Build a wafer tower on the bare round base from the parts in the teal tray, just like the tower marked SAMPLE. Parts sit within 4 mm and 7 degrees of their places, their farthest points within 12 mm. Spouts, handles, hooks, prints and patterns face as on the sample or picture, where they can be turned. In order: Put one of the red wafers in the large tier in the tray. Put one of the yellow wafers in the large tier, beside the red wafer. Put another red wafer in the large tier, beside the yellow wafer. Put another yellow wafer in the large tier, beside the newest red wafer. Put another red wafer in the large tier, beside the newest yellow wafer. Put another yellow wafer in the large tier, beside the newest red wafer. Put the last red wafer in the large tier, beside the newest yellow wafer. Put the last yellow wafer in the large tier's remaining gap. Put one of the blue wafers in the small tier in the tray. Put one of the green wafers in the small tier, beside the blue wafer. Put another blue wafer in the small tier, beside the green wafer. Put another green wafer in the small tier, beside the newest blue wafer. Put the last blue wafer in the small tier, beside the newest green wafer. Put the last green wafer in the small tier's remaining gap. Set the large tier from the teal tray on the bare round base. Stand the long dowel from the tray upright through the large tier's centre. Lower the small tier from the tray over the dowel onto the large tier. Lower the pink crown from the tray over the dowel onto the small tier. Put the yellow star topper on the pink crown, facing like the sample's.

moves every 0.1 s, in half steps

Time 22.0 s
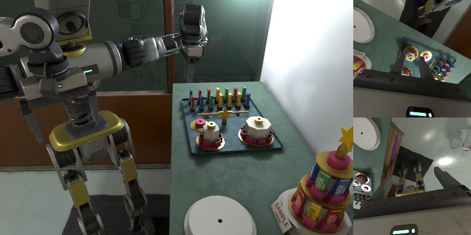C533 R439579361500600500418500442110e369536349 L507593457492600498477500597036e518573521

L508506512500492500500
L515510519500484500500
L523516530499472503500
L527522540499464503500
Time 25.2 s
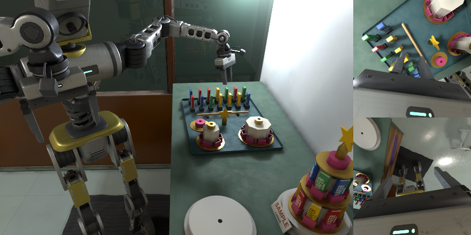C533 R439579361500600500418500442110e369537349 L560631529517597486438500422036e479567548

L532522544499462498500e512510497
L532522544499462496500
L530522545501462497500
L530522545499462498500
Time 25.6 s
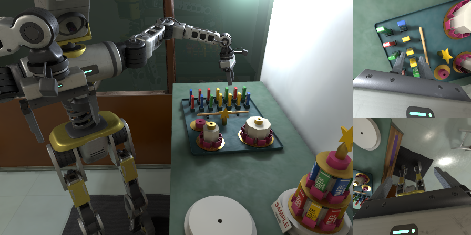C533 R439579361500600500418500442110e369536349 L567636539523597491464500407036e483569547

L531522547501462497500
L532522544501462497500
L530522545501462497500
L531524547499464496500
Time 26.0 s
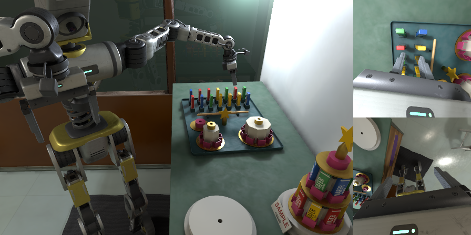C533 R439579361500600500418500442110e369536349 L574641549526597498492500400036e489570545

L532524548499464496500
L527524540501474497500
L518524524502488499500
L509516513
